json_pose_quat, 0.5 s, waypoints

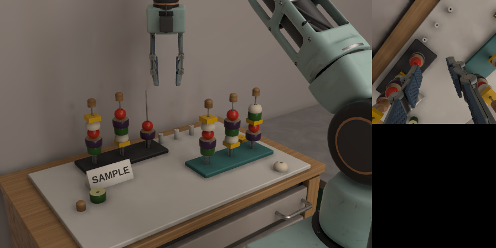R 681 -53 223, 4 -3 -100, -50 -86 0, 45. Base. Camera -242 476 517, 78 -50 -37, -54 -84 0
{"arm": {"position": [0.681, -0.053, 0.223], "rotation": [0.007, 0.965, -0.261, 0.025], "gripper": 0.045}, "base": [0.000, 0.000, 0.000]}

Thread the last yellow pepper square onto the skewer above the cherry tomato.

{"arm": {"position": [0.665, -0.102, 0.199], "rotation": [0.019, 0.851, -0.524, 0.036]}}
